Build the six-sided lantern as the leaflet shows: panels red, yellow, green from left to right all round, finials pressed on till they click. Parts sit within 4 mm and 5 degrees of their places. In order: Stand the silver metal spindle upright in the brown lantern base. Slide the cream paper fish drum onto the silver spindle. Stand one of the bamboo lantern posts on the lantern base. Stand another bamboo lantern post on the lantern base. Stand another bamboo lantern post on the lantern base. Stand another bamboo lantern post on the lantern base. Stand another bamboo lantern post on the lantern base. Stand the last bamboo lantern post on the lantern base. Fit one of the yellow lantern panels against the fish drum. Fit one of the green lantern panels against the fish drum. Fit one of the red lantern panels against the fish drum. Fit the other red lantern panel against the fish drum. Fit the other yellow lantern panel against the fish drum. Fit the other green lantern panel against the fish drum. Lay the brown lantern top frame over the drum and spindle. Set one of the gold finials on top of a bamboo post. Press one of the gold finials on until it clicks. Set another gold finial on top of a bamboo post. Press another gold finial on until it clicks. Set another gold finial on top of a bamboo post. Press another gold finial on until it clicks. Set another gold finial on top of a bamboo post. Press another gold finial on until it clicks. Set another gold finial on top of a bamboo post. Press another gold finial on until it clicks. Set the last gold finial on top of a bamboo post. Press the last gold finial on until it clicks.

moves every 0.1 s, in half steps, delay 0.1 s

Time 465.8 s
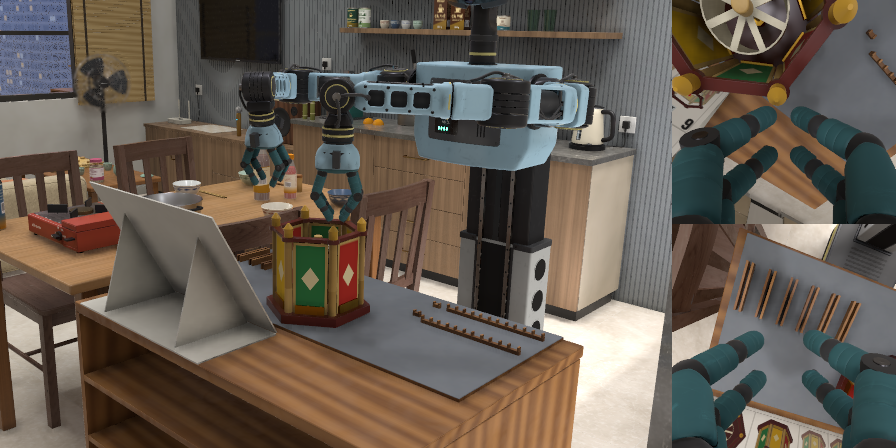C515 R463589690507599516591500460029t518477631i519522631m481523631r481477631e478539756 L504586598500600498600500494017t519517631i519483631m481484631r481516631e581533598

L611488476479500501500
L616490476478500500500
L614488479478500500500
L606488482480500499500e587480470
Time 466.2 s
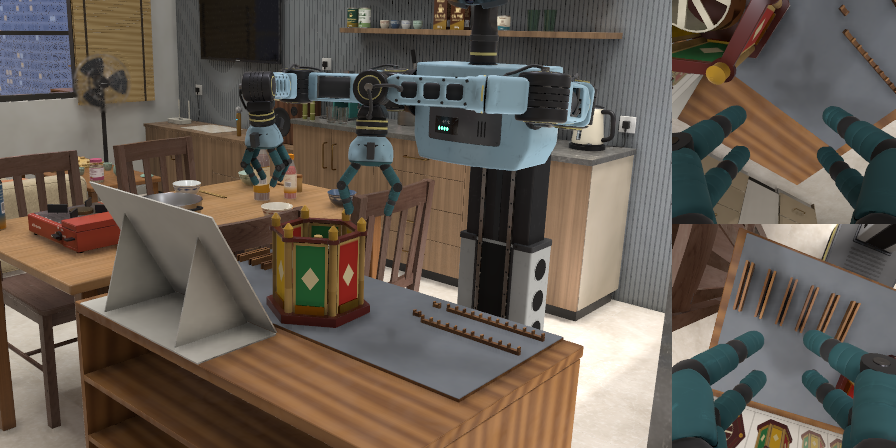C515 R463589690507599516591500460029t518477631i519522631m481523631r481477631e478539756 L520583594498599486600501493058t519537631i519463631m481463631r481537631e597530588

L586490485485500499500r500501500e571482480
L563494487488500496500e547492488
L538496492e526500493
Le508502497
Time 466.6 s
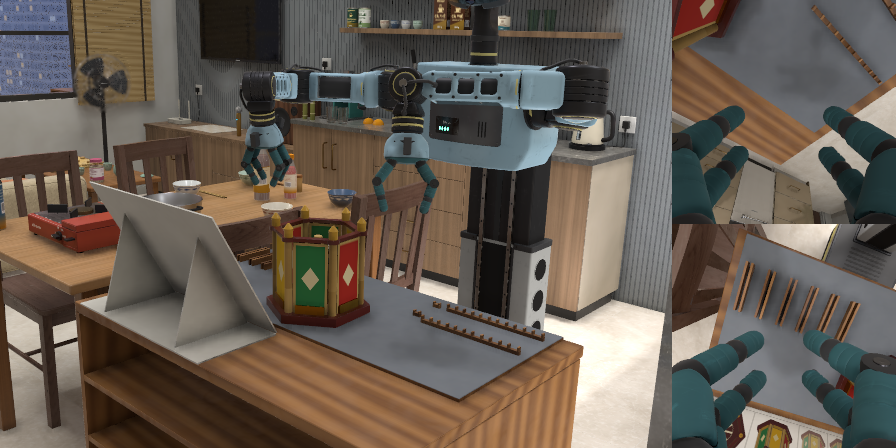C515 R463589690507599516591500460029t518477631i519522631m481523631r481477631e478540756 L535581591498597476600501493059t519538631i519462631m481462631r481538631e611527583

hold
L504500502500500500500
hold
hold
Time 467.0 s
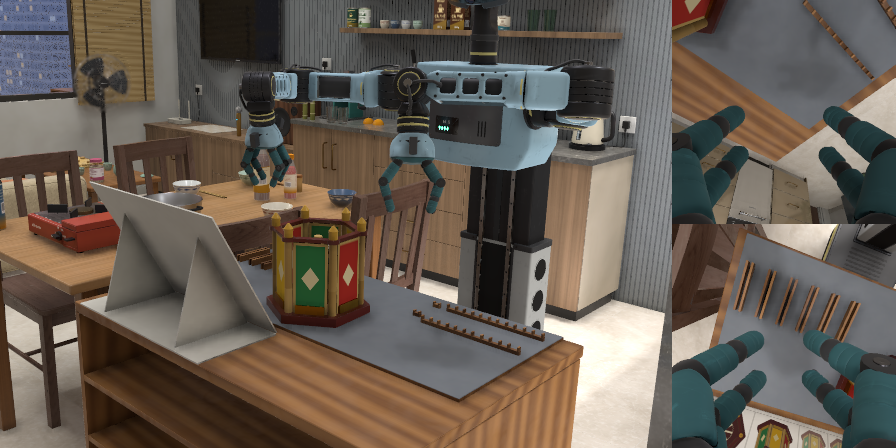C515 R463589690507599516591500460029t518477631i519522631m481523631r481477631e478539756 L537581590499597474600499493059t519538631i519462631m481462631r481538631e612528583

hold
hold
hold
hold
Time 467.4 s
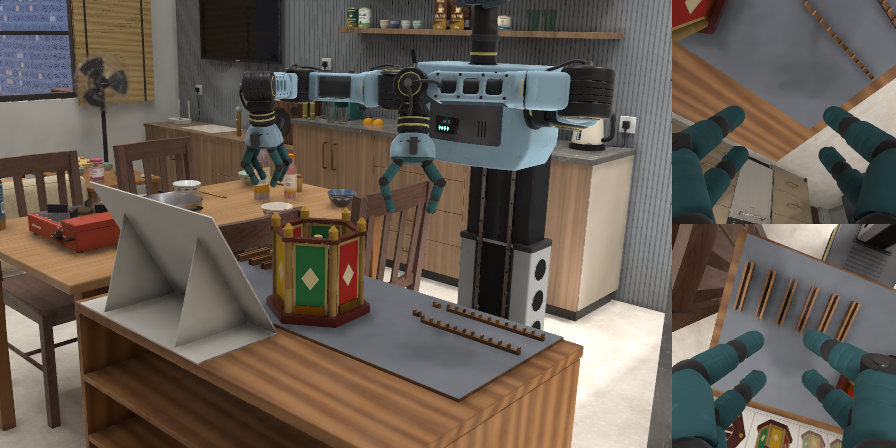C515 R463589690507599516591500460029t518477631i519522631m481523631r481477631e478539756 L537581590499597474600500493059t519538631i519462631m481462631r481538631e612528583

hold
L503498499
hold
hold
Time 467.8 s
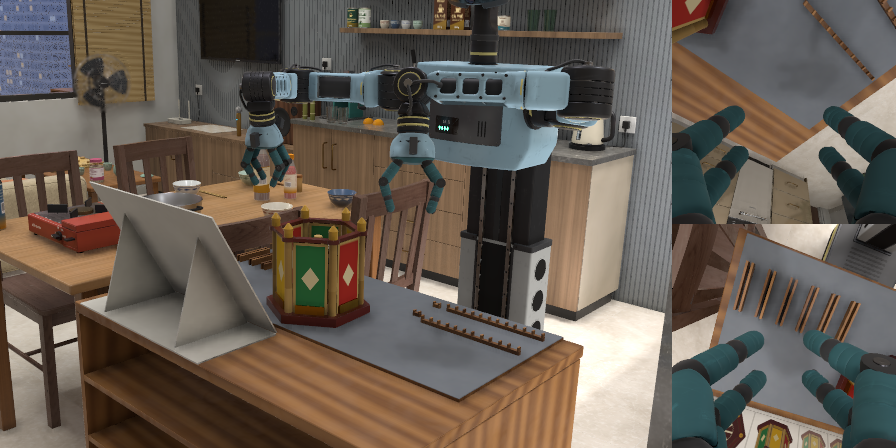C515 R463589690507599516591500460029t518477631i519522631m481523631r481477631e478539756 L537581590499597474600499493059t519538631i519462631m481462631r481538631e612528583

done
